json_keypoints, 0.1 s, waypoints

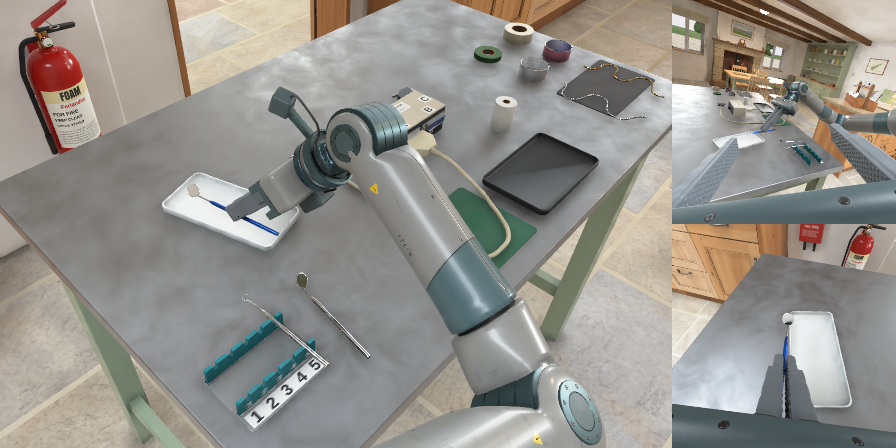R 626 -276 86, 37 61 -70, 80 -59 -10, 4. L 504 117 269, 16 -98 -12, -91 -19 37, 128. Camera 17 -349 634, 72 -7 -69, -9 -100 2
{"right": {"points": [582.6, -349.0, 170.5, 616.7, -268.2, 87.7, 636.2, -282.8, 85.1]}, "left": {"points": [484.9, 234.3, 283.0, 437.2, 102.3, 296.4, 571.8, 131.2, 241.9]}}

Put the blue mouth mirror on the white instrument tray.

{"right": {"points": [640.8, -340.3, 151.2, 677.3, -262.6, 66.7, 693.8, -273.9, 65.9]}, "left": {"points": [484.5, 234.5, 282.8, 436.7, 102.5, 296.2, 571.4, 131.2, 241.8]}}
